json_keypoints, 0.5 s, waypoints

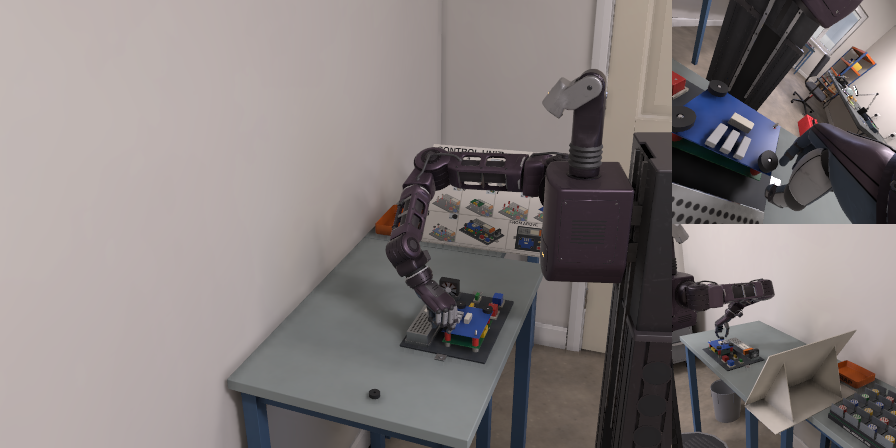R 340 32 65, 0 0 -100, -86 51 0, 16, tips 13 19 104, 12 58 105, 6 37 62, -8 34 55, -18 33 50. Base. Camera 288 1503 992, 17 -90 -41, -98 -17 -5
{"arm": {"points": [339.8, 31.7, 184.5, 355.1, 22.4, 64.5, 324.2, 40.7, 64.5], "thumb": [12.6, 18.5, 104.4], "index": [12.2, 57.5, 104.8], "middle": [5.6, 36.5, 62.2], "ring": [-8.0, 33.5, 55.0], "little": [-17.8, 32.8, 49.7]}, "base": [0.0, 0.0, 0.000]}

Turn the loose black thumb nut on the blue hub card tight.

{"arm": {"points": [335.6, 32.3, 184.1, 351.3, 23.6, 64.1, 319.6, 42.4, 64.2], "thumb": [12.5, 18.6, 104.4], "index": [12.2, 59.5, 104.8], "middle": [5.5, 36.6, 61.5], "ring": [-8.1, 33.5, 55.0], "little": [-17.4, 32.8, 49.0]}, "base": [0.2, -0.1, 0.000]}
